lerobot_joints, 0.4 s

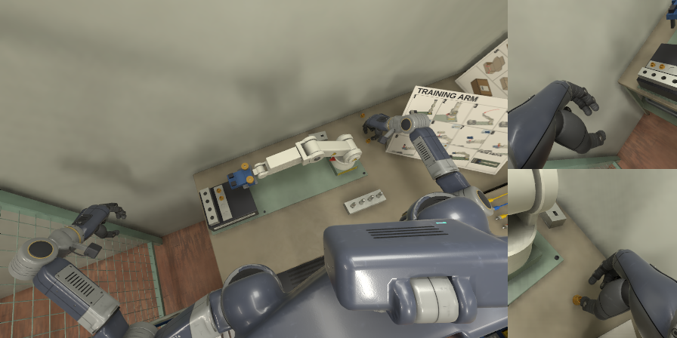R joints 81 52 -81 77 66 -55 -28, 505 -425 69, 0 -2 -100, 96 27 0, 13, tips 15 27 125, 15 66 126, 7 44 74, -10 40 66, -21 39 60. L joints 90 87 -60 66 103 -92 -46, 404 559 361, 0 0 -100, -91 42 0, 34, tips 15 -22 124, 24 -71 125, 6 -71 125, -10 -40 66, -21 -39 60. Torso joints 597. Base. Camera 96 128 1065, 41 -2 -91, -33 -94 -13
{"right_j1.pos": 80.7, "right_j2.pos": 51.8, "right_j3.pos": -80.6, "right_j4.pos": 76.8, "right_j5.pos": 65.8, "right_j6.pos": -55.0, "right_j7.pos": -27.7, "right_grip.pos": 13, "right_thumb_x.pos": 15.2, "right_thumb_y.pos": 27.3, "right_thumb_z.pos": 124.5, "right_index_x.pos": 15.1, "right_index_y.pos": 66.3, "right_index_z.pos": 125.6, "right_middle_x.pos": 6.6, "right_middle_y.pos": 43.9, "right_middle_z.pos": 73.9, "right_ring_x.pos": -9.8, "right_ring_y.pos": 39.8, "right_ring_z.pos": 66.4, "right_little_x.pos": -21.3, "right_little_y.pos": 39.5, "right_little_z.pos": 59.9, "left_j1.pos": 90.1, "left_j2.pos": 86.9, "left_j3.pos": -59.6, "left_j4.pos": 65.9, "left_j5.pos": 102.8, "left_j6.pos": -91.7, "left_j7.pos": -46.5, "left_grip.pos": 35, "left_thumb_x.pos": 15.5, "left_thumb_y.pos": -22.3, "left_thumb_z.pos": 124.5, "left_index_x.pos": 23.7, "left_index_y.pos": -70.9, "left_index_z.pos": 125.2, "left_middle_x.pos": 6.1, "left_middle_y.pos": -71.0, "left_middle_z.pos": 125.0, "left_ring_x.pos": -9.7, "left_ring_y.pos": -40.4, "left_ring_z.pos": 66.1, "left_little_x.pos": -21.0, "left_little_y.pos": -39.3, "left_little_z.pos": 59.6, "t1.pos": 597.3, "forward.pos": 0.0, "left.pos": 0.0, "turn_left.pos": 0.0}

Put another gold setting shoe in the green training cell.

{"right_j1.pos": 79.9, "right_j2.pos": 50.6, "right_j3.pos": -79.3, "right_j4.pos": 71.0, "right_j5.pos": 69.2, "right_j6.pos": -53.5, "right_j7.pos": -33.9, "right_grip.pos": 13, "right_thumb_x.pos": 14.9, "right_thumb_y.pos": 27.8, "right_thumb_z.pos": 124.6, "right_index_x.pos": 15.4, "right_index_y.pos": 66.1, "right_index_z.pos": 125.5, "right_middle_x.pos": 6.6, "right_middle_y.pos": 44.0, "right_middle_z.pos": 74.1, "right_ring_x.pos": -9.8, "right_ring_y.pos": 40.0, "right_ring_z.pos": 65.5, "right_little_x.pos": -21.2, "right_little_y.pos": 39.5, "right_little_z.pos": 60.0, "left_j1.pos": 90.1, "left_j2.pos": 86.8, "left_j3.pos": -59.6, "left_j4.pos": 65.9, "left_j5.pos": 102.8, "left_j6.pos": -91.7, "left_j7.pos": -46.5, "left_grip.pos": 35, "left_thumb_x.pos": 15.3, "left_thumb_y.pos": -22.2, "left_thumb_z.pos": 124.1, "left_index_x.pos": 23.6, "left_index_y.pos": -70.9, "left_index_z.pos": 125.2, "left_middle_x.pos": 6.1, "left_middle_y.pos": -70.5, "left_middle_z.pos": 124.9, "left_ring_x.pos": -9.8, "left_ring_y.pos": -40.4, "left_ring_z.pos": 66.1, "left_little_x.pos": -20.8, "left_little_y.pos": -39.3, "left_little_z.pos": 59.7, "t1.pos": 597.3, "forward.pos": 0.0, "left.pos": 0.0, "turn_left.pos": 0.0}
